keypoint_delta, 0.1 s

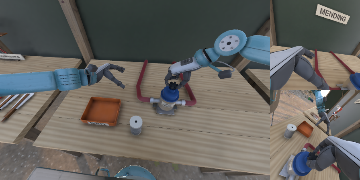R 174 329 315, 0 100 1, -96 0 29, 18, tips 19 24 124, 15 71 125, 6 45 63. L -61 328 365, 82 57 8, 9 1 -100, 96, tips 15 12 123, 21 -106 124, 4 -106 125. Base. Camera 521, 0 76 65, 100 0 0

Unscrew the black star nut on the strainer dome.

R503500504486500515514500485t495517496i503479494m500500500 L500501501501499499501500499
